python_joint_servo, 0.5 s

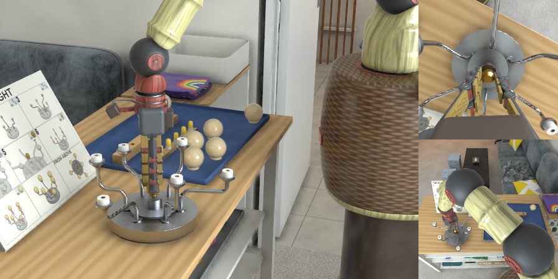R joints -26 38 31 76 0 35 -163, 602 284 962, 0 0 -100, -17 99 0, 25. Torso joints 411. Base. Camera 436 1673 1602, 3 -93 -36, -100 -3 0
arm.servo_j([-0.460, 0.664, 0.542, 1.327, 0.001, 0.603, -2.850])
arm.gripper.move(0.025)
torso.move(0.411)
base.move(0.000, 0.000, 0.000)

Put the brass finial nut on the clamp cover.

arm.servo_j([-0.459, 0.670, 0.546, 1.322, 0.002, 0.598, -1.954])
arm.gripper.move(0.016)
